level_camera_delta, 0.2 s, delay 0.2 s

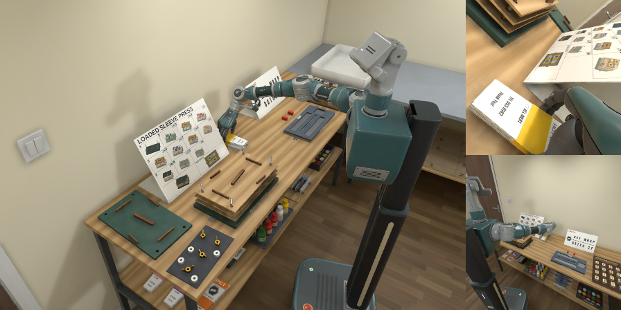R -31 1024 1471, -12 99 8, -55 0 -84, 65, tips 15 6 124, 24 84 125, 7 88 126, -10 41 66, -22 39 60. Base. Camera 1062, 0 61 79, 100 0 0

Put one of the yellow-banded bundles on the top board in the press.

R500495500500500500483t501525498i499488499m499488498r500500496l501500497 B500500500
